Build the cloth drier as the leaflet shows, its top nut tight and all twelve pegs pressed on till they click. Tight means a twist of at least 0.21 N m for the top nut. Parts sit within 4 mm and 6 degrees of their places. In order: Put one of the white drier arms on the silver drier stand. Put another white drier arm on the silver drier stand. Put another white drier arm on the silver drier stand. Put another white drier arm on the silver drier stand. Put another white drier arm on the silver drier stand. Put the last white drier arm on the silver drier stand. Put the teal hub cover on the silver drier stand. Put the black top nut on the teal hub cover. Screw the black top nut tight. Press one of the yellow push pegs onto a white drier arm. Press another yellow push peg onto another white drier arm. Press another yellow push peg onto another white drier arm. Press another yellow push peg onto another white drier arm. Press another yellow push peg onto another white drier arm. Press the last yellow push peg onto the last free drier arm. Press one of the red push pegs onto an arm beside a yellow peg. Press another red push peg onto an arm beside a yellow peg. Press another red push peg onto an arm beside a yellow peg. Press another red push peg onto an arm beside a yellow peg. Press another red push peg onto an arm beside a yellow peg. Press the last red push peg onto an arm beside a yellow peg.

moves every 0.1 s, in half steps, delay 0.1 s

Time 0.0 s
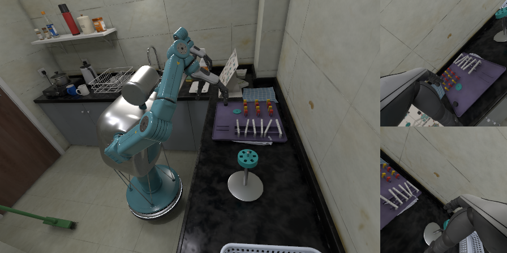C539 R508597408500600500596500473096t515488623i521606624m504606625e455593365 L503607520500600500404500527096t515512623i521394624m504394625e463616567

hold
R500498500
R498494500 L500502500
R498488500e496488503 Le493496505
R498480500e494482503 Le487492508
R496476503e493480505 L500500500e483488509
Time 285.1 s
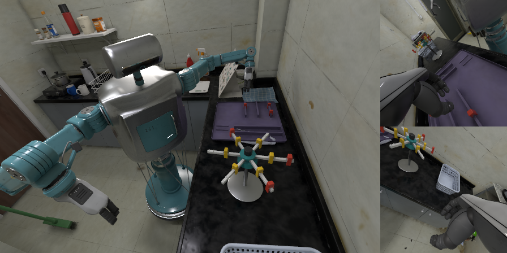C539 R420615307479597516586526455052t515514624i521580625m504580625e349596331 L575656514500600499522501597022t515472624i524434625m507435625e515607533

L503580512501504498500
L501566506
L500550503502502501500
L500536500
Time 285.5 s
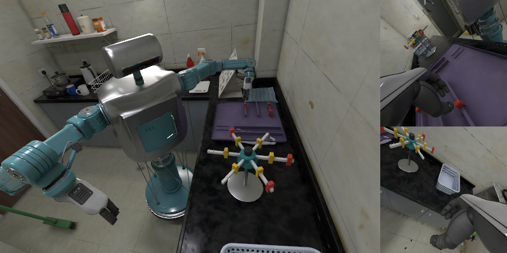C539 R420615307479597516586526455052t515514624i521580625m504580625e349596331 L575669516500600500524500597022t515472624i524434625m507435625e516611531

L500520500
L500506500
hold
hold
L500512500498500499500
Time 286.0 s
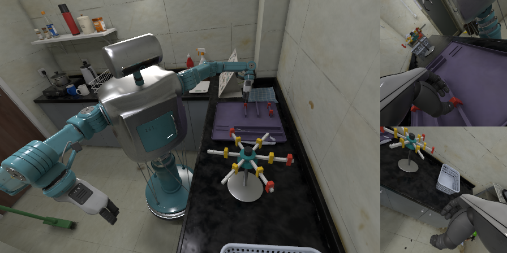C539 R420615307479597515586526455052t515514624i521580625m504580625e349596331 L575673516500600500525500597022t515472624i524434625m507435625e517613530

L499526502497500498500
L500530503
L500526500
L501520498
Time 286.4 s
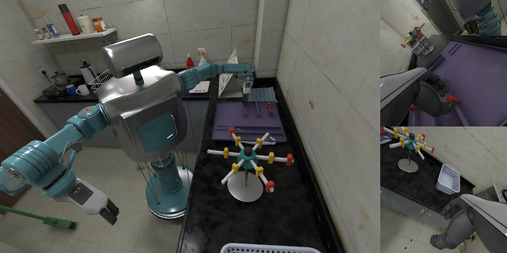C539 R420615307479597515586526455052t515514624i521580625m504580625e349596331 L575678516501600499525501597022t515472624i524434625m507435625e518615530

L500512500
hold
L500502500
Lt500498500i500502500m499502500
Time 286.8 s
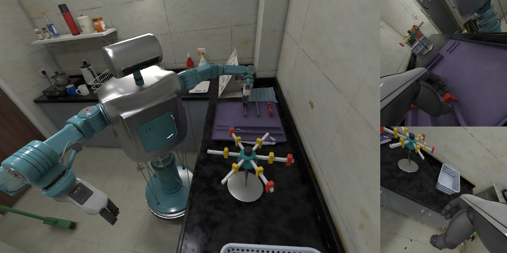C539 R420615307479597515586526455052t515514624i521580625m504580625e349596331 L575680516501600499525501597022t515472624i524434625m507435625e518616529

Lt500496500i500504500m499504500
Lt500496500
Lt500496500i500504500m500504500
Lt500496500i500504500m500504500
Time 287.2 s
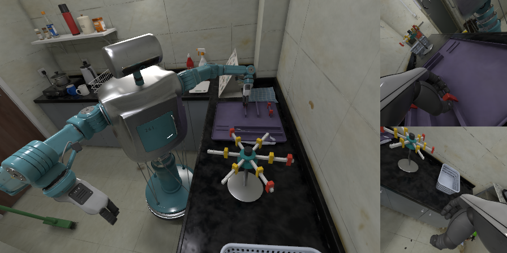C539 R420615307479597515586526455052t515514624i521580625m504580625e349596331 L575680516501600499525501597015t515468624i524438625m506438625e518616529

Li500504500m500504500
Lt500501500i500505500m500504500
Lt500497499i499501500m500500499
L500500500t500493498i499501499m500501499
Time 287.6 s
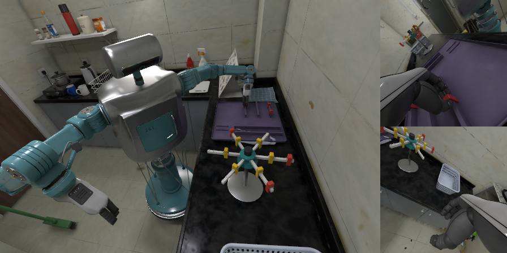C539 R420615307479597516586526455052t515514624i521580625m504580625e349596331 L575680516501600499525501597012t515468625i524441626m506441625e518616529

hold
L500498500t501492498i500503499m500503499
L500490500
L500480500t501494499
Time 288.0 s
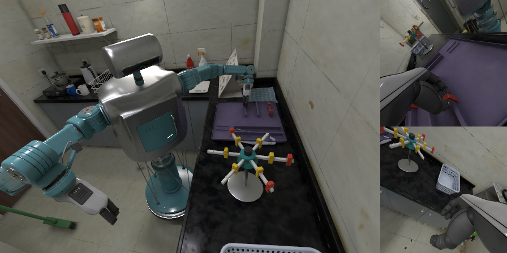C539 R420615307479597516586526455052t515514624i521580625m504580625e349596331 L575680516501600499525501597010t515466624i524440625m506440625e518616529

L500468500
L500462500499500502500
L500474500
hold
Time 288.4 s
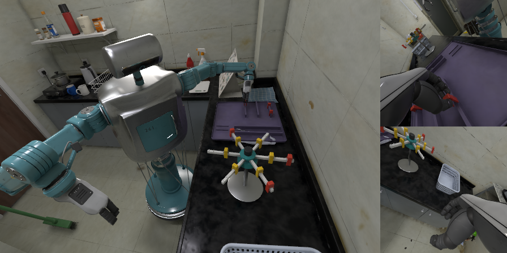C539 R420615307479597515586526455052t515514624i521580625m504580625e349596331 L575673516500600498525501597010t516466625i524440625m506441625e517614530

hold
hold
L500472500500502500500
L500442497
L496416492500504500500
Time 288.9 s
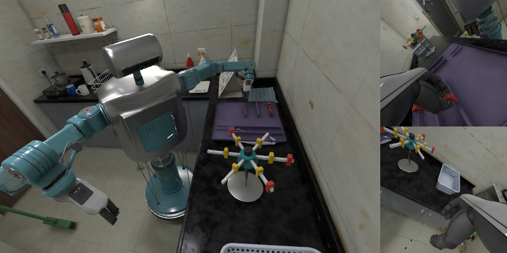C539 R420615307479597515586526455052t515514624i521580625m504580625e349596331 L575669516500600498526502597010t516466625i524440625m506440625e517611531

L494400488500506500500
L492386481500508500500
L489378471500508500500e496440505
L485378458500508500500e495426503
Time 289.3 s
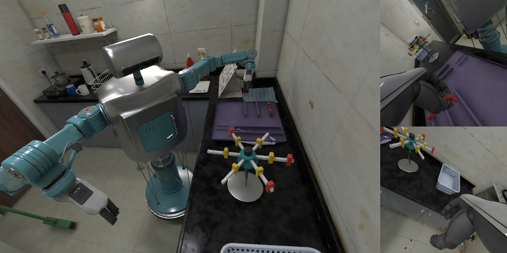C539 R420615307479597515586526455052t515514624i521580625m504580625e350596331 L574646513501600499530501595010t516466625i524440625m506440625e515601533

L479382446499508502500e498440499
L473392431499510502500
L470408415499510502500
L465434399499510502500
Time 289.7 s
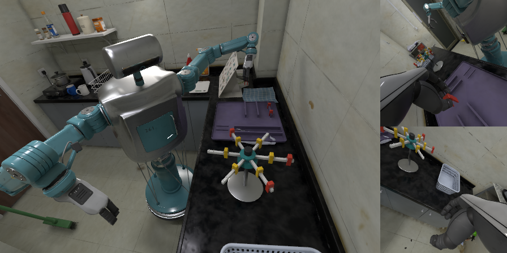C539 R420615307479597515586526455052t515514624i521580625m504580625e350597330 L570624502501600499536501593010t516466625i524440625m506441625e515593532

L459460387499510502500
L455482379499510502500
L454496375499510502500
L454500375497508500500
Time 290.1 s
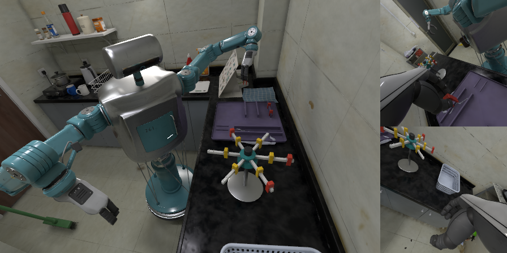C539 R420615307479597515586526455052t515514624i521580625m504580625e350597330 L560614475500600500544500590010t516466625i524440625m506441625e519590530

L454500375497508500500
L454500375497510500500
L455502373499512502500
L455502373499510502500
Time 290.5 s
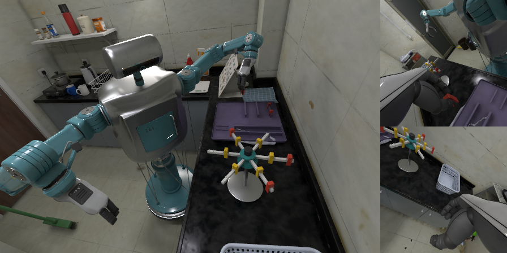C539 R420615307479597515586526455052t515514624i521580625m504580625e350597330 L552614452500600500549500587010t516466625i524440625m506441625e527590524

L455500373497510500500
L454500375497510500500
L454500375497510500500
L455500373497510500500e565534368
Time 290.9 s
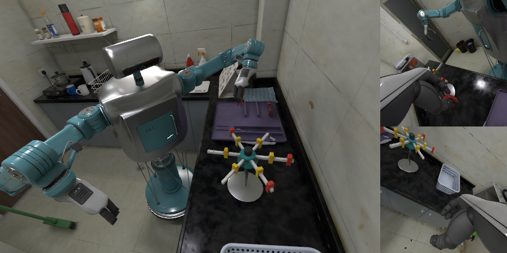C539 R420615307479597515586526455052t515514624i521580625m504580625e350597330 L542614425500600500556500583010t516466625i524440625m506441625e544595506

L455500373497510500500
L454500375498510499500
L454500375500508500500
L454500375500508500500
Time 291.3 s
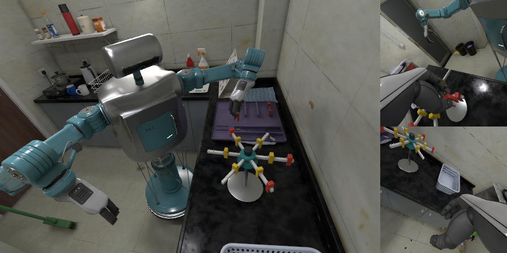C539 R420615307479597515586526455052t515514624i521580625m504580625e350596331 L532614398500600500562500578010t516466625i524440625m506441625e556601476

L455500376498510499500e492496371
L455500376498510499500
L455500376498508499500
L455500379497508500500
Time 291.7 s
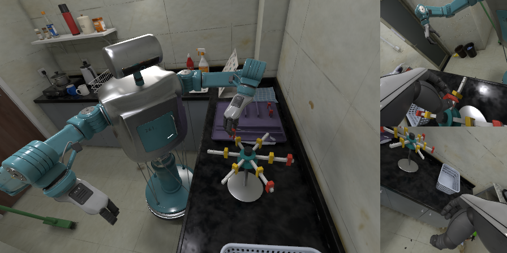C539 R420615307479597515586526455052t515514624i521580625m504580625e350597330 L522614371500600501567500574010t516466625i524440625m506441625e554601447

L459502387498508499500
L467512400498506499500
L471522417497504498500
L480532438497504498500
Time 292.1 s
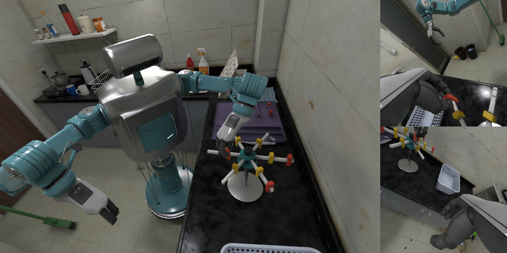C539 R420615307479597515586526455052t515514624i521580625m504580625e350597330 L512616345500600501572500570010t516466625i524440625m506441625e542599420

L488540460
L494538478
L499528489
hold
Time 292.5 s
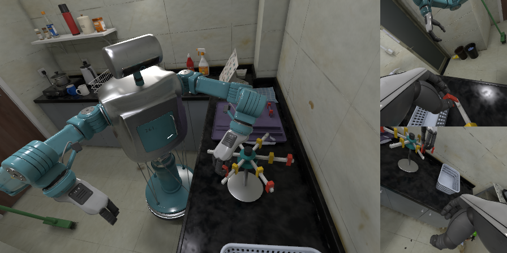C539 R420615307479597515586526455052t515514624i521580625m504580625e350597330 L509623337500600500573500568010t516466625i524440625m506441625e539602416

L500504500
hold
hold
L500506497503502500500t501489496i499506498m500505498
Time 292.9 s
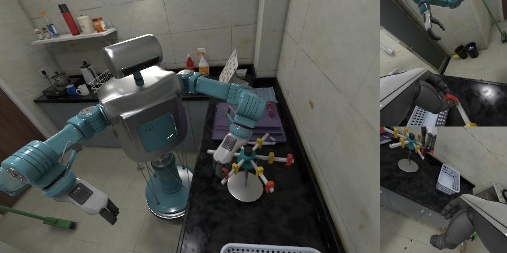C539 R420615307479597515586526455052t515514624i521580625m504580625e350597330 L509624337501600500573500569010t516466625i524440625m506441625e539602416

L498512496506502499500t502485494i498508497m500507497
L500516497506502499500t502484494e495496496
L500520500t502485495i498508497
L500520500m499507497
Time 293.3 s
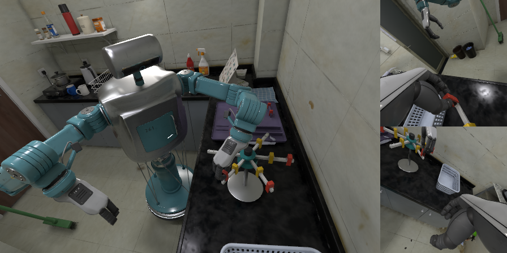C539 R420615307479597516586526455052t515514624i521580625m504580625e350596331 L509627337501600503574497567009t516465624i524441625m507441625e538602415

L500522500
L503520500
L502520501
L500516500
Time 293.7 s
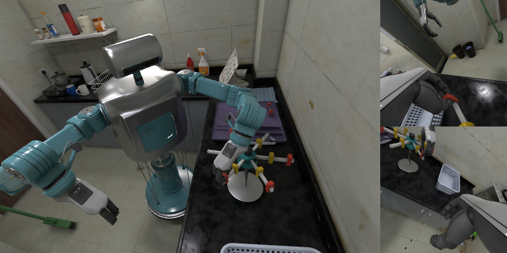C539 R420615307479597515586526455052t515514624i521580625m504580625e350596331 L509631337501600503574497567009t516465624i523441625m506441625e538604416

L501518498
L501518498
L502516501
L502512501
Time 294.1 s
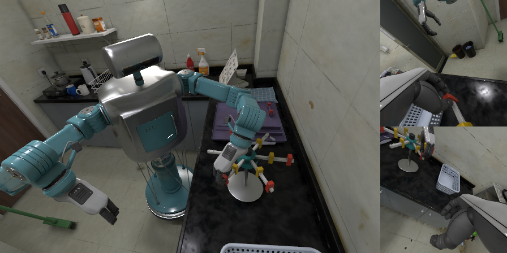C539 R420615307479597515586526455052t515514624i521580625m504580625e349596331 L509633337501600503574497567009t516465624i523441625m506441625e538605416

hold
hold
L500506500t501492498i500504499m500503499
L500500500t500499500i500500501m500500501
L501500498t500501500i500499500m500499500
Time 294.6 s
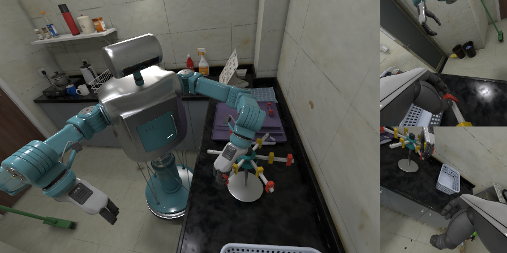C539 R420615307479597515586526455052t515514624i521580625m504580625e349596331 L509633337501600503574497567009t516465624i524441625m506441624e538606416

L500498500t500501500i500498500m500498500
L500496500t500502499i500498499m500498499
L500490500t500502500i500497500m500497500
L500482500t500504500i500497500m500496500
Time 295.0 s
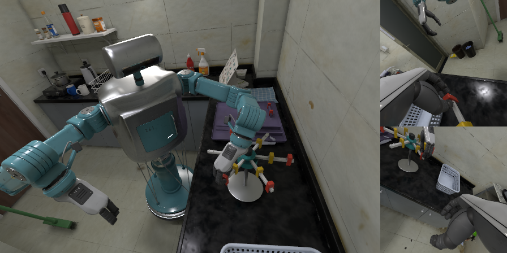C539 R420615307479597516586526455052t515514624i521580625m504580625e350596331 L509632337501600503574497567015t516468624i524438625m506439624e538605416

L500476500i500497500
L500474500
L502472504500498500500
L516458525500488500500
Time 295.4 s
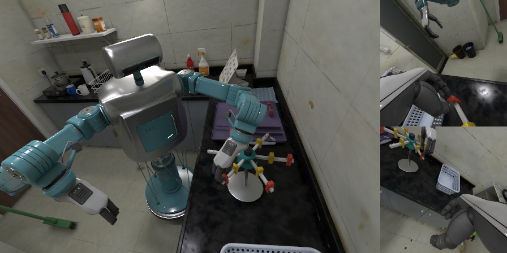C539 R420615307479597515586526455052t515514624i521580625m504580625e350596331 L509627337501600503574497568020t516471624i524435625m506435625e538603415

L533448552500474500500t499501500
L551462584500460500500e562490592
L565484605500450500500e569500623
L572496615500444500500
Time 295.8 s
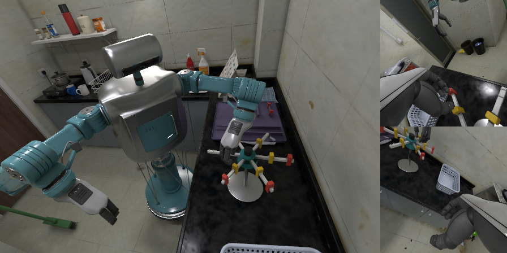C539 R420615307479597516586526455052t515514624i521580625m504580625e349596331 L518619350501600503556497583021t515472624i524435625m506435625e546600426

L572500615502440501500
L569500613502440501500
L568502612500440500500
L567502609500440500500
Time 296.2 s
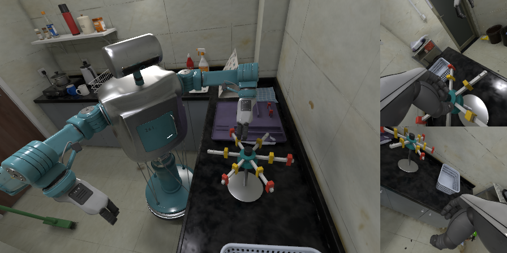C539 R420615307479597516586526455052t515514624i521580625m504580625e349596331 L533618375499600502515498599021t515472624i524435625m506435625e556601456

L567500606502440501500
L565500605502440501500
L564500603500440500500
L562500602501440498500
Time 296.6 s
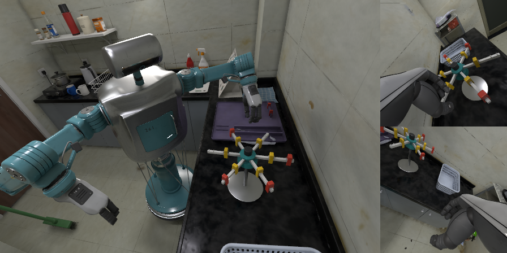C539 R420615307479597516586526455052t515514624i521580625m504580625e349596331 L547619398498600501470499595021t515472624i524435625m506435625e554599483

L562500599503440500500
L562500599502442501500
L562500599500442500500e455490574
L560500598501440498500
